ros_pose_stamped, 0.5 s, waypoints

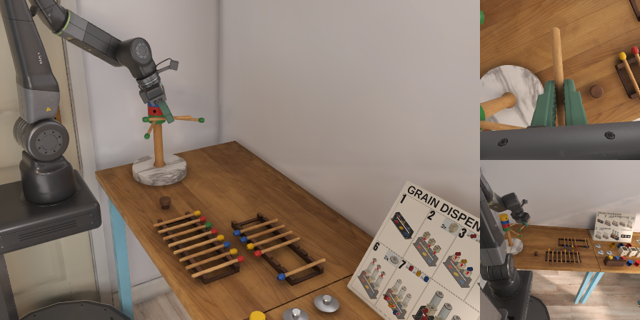R 427 -45 266, 38 -14 -91, -34 -94 1, 9. Camera -113 -1327 800, 48 76 -44, 85 -52 2
pose: {position: {x: 0.4269, y: -0.0447, z: 0.2665}, orientation: {x: 0.964, y: -0.165, z: 0.205, w: 0.039}}
gripper: {position: 0.0086}

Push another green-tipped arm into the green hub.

pose: {position: {x: 0.3589, y: 0.0568, z: 0.2769}, orientation: {x: 0.949, y: -0.239, z: 0.198, w: 0.051}}
gripper: {position: 0.0000}
